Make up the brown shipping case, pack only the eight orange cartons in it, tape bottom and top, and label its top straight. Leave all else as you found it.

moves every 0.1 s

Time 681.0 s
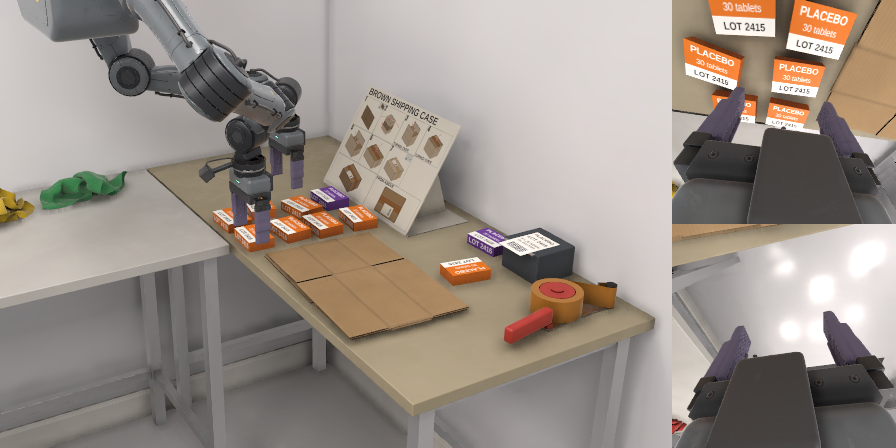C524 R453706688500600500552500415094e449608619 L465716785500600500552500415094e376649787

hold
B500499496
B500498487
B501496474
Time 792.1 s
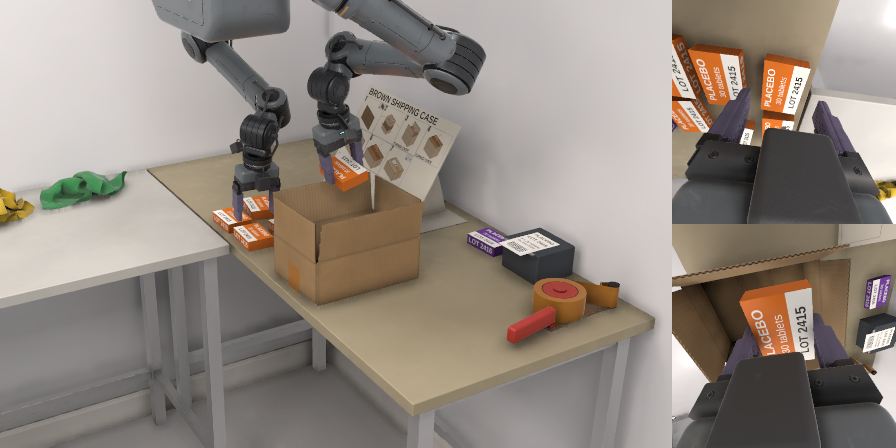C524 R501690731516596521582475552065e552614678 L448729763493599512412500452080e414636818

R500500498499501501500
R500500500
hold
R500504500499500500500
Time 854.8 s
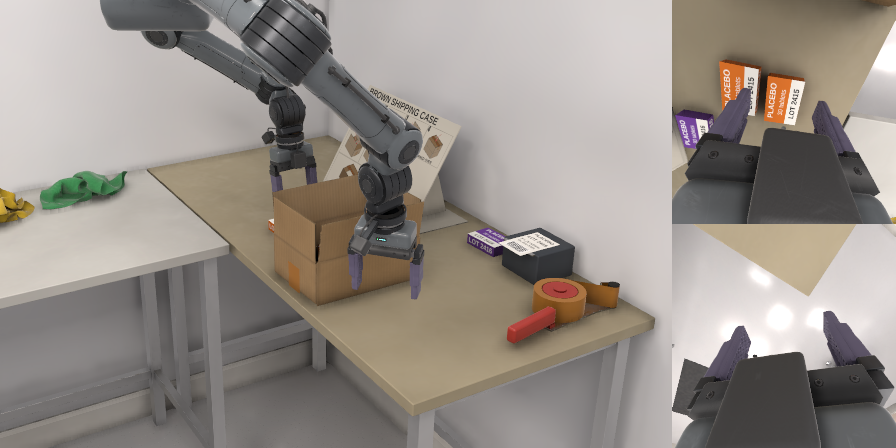C524 R520696608504599513595500469094e482576556 L472723772509599493414504449080e396620790

L492526512498496504500
hold
L500500501
hold
L500503500500500500497
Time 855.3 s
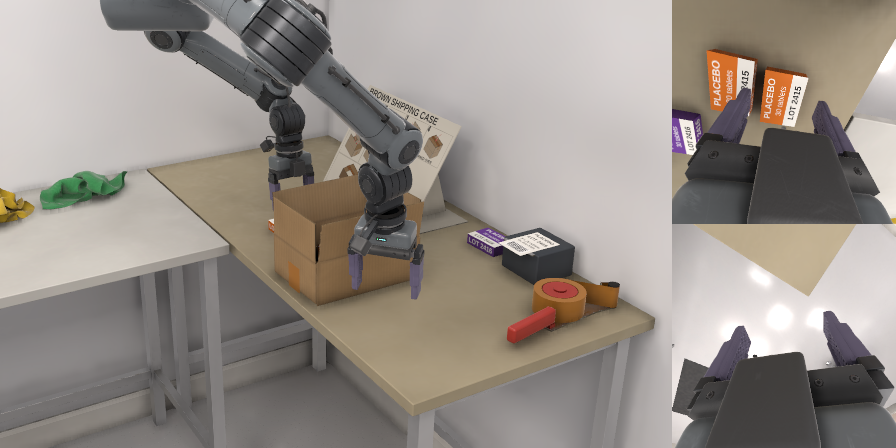C524 R520696608504599513595500469094e482576556 L470729775506599491416500446080e399622789

L500518500500500500496
L500533500
L500531500
L500521501
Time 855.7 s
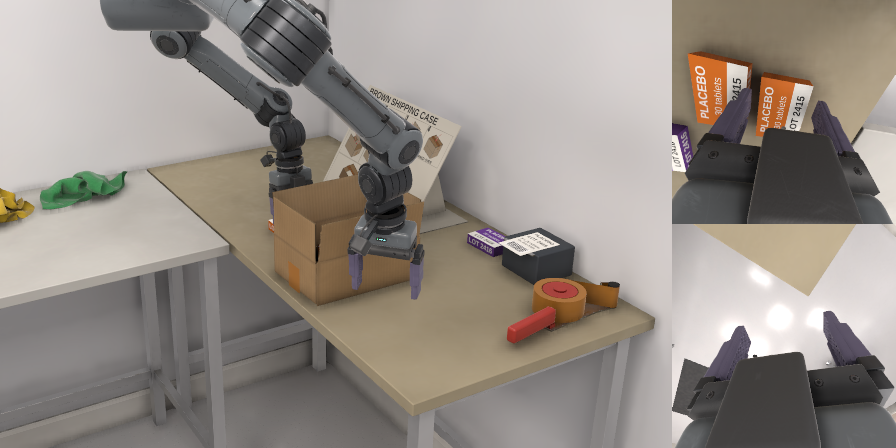C524 R520695608504599513595500469094e482576556 L470740775506599491416500446076e403625787

L500517501
L500516500
L500510500
hold
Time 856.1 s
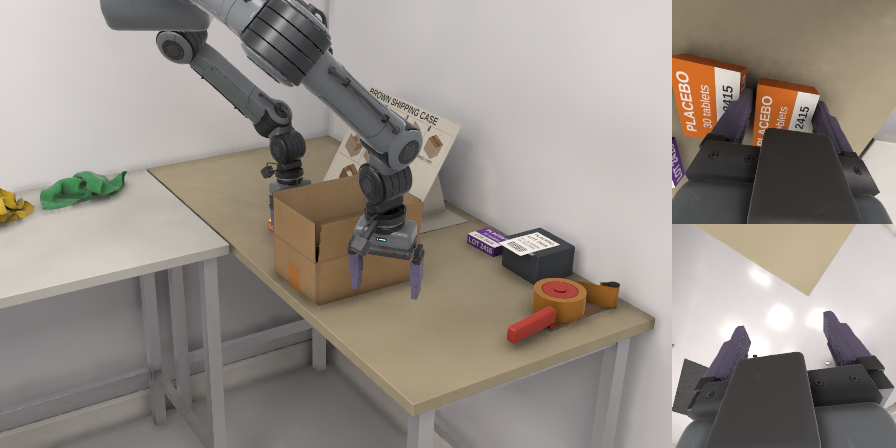C524 R520695608504599513595500469094e482576556 L470747775506599491416500446076e407628785

hold
L500500500500500500497
L500500500500500500496
hold
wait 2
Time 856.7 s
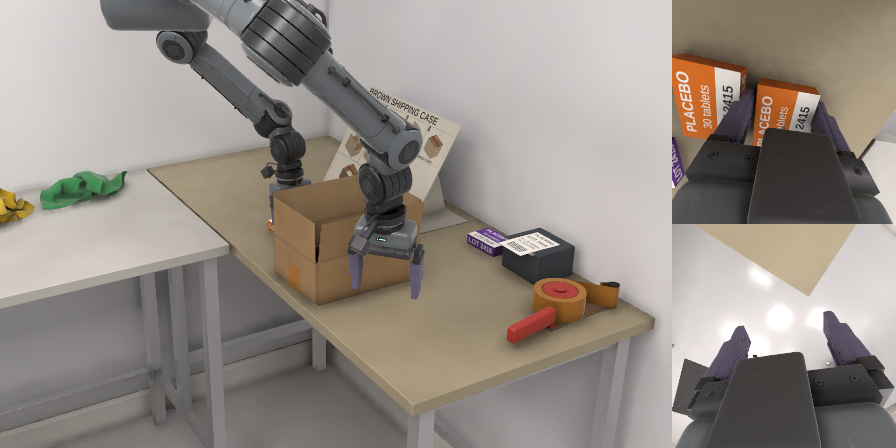C524 R520696608504599513595500469094e482576556 L470747775506599491416500446072e407628785

L500500500500500500497
hold
L500500500500500500497
hold
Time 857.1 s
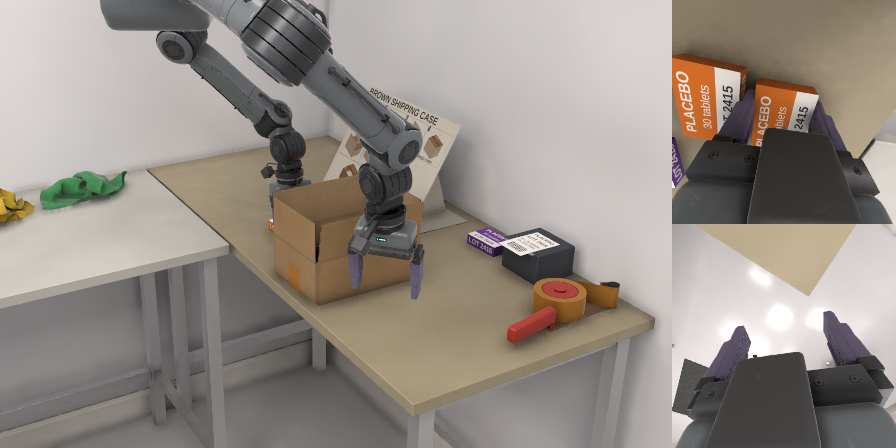C524 R520696608504599513595500469094e482576556 L470747775506599491416500446065e407628785

L500500500500500500497
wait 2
L500496500
L500478500
L500459499e480488509
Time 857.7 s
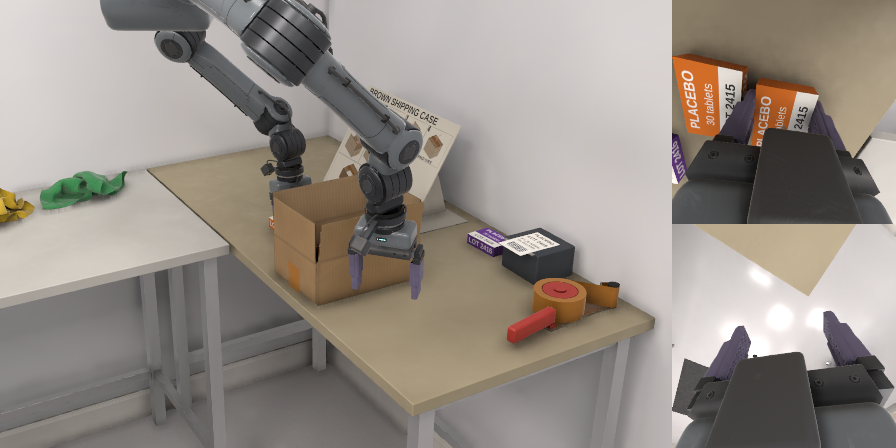C524 R520695608504599513595500469094e482576556 L470745775506599491416500446065e404626786

L502452496501501499500e478486508
L504452491501502498500
L507454486502505496500
L510456482503507493500
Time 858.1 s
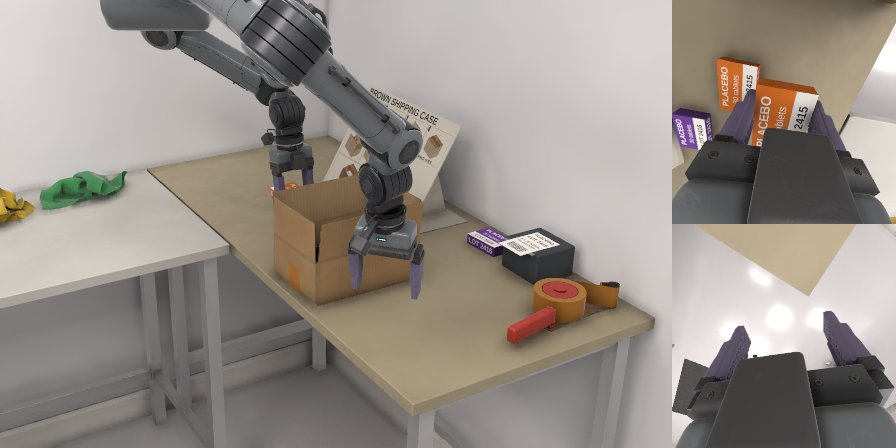C524 R520696608504599513595500469094e482576556 L472721771509599493414505449065e396620790

L511457478503507492500
L512457477504507493500
L514459476504508493500
L514463474503508493500
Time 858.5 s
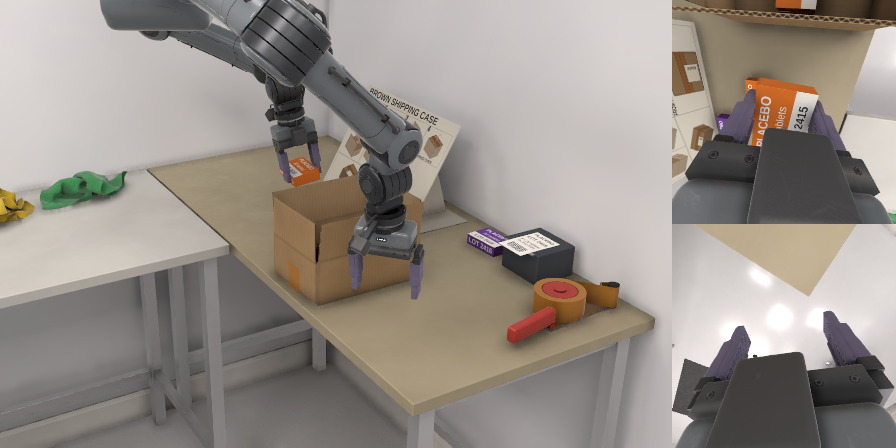C524 R520696608504599513595500469094e482576556 L477702762520598497410518460065e392616793

L514471469502505494500e502506494
L516480464501503496500e508517485
L519490459e517524479
L521497456e523525478
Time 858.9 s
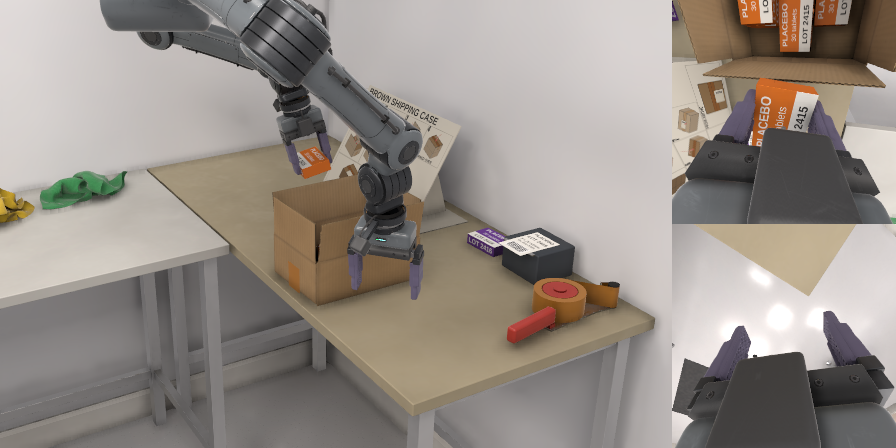C524 R520696608504599513595500469094e482576556 L485693746526597498409524466065e395622787

L520500454
L519500454
L520500455
L521500454
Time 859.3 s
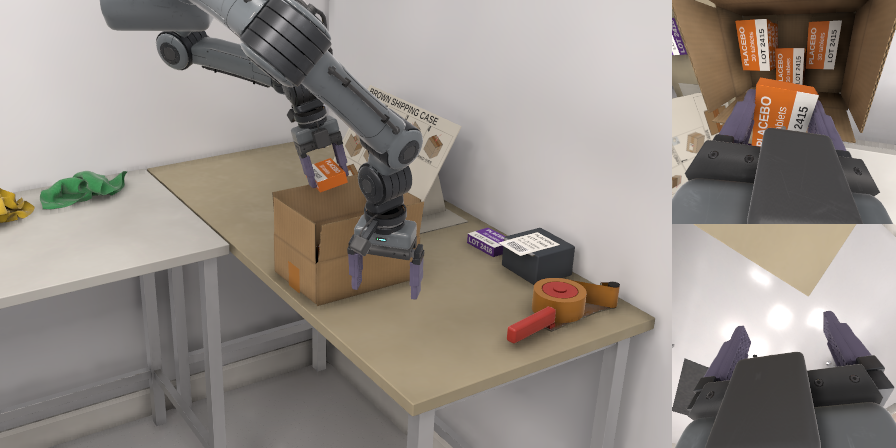C524 R520696608504599513595500469094e482576556 L494693726526597498409524466065e409631780

L520500454
L518500458
L511500474
hold
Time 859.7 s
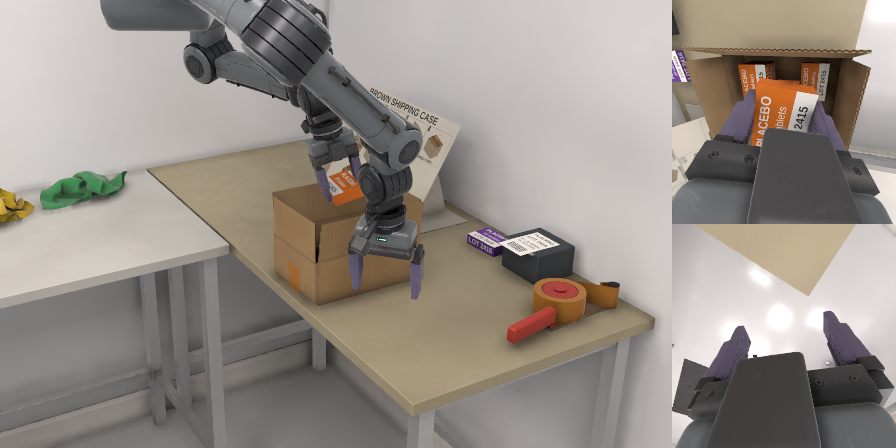C524 R520695608504599513595500469094e482576556 L502693709526597498409524466065e424636772

hold
L500500500
L501503500500499501500
L499522500498495505500
